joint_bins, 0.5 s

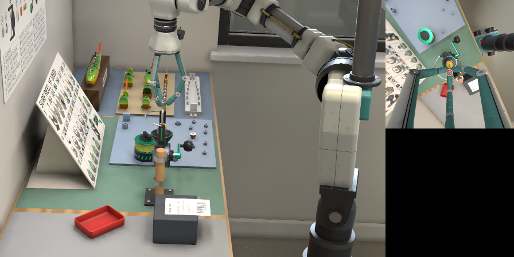R joints 116 29 -85 109 114 -98 -54, 506 -30 266, -1 -1 -100, -73 69 0, 13, tips 0 -13 199, 11 6 199, -11 6 199. Torso joints 316. Camera 12 1514 951, 23 -87 -43, -96 -28 5

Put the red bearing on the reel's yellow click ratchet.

127 128 128 128 127 128 128 1 128 128 128 128 129 129 128 127 128 128
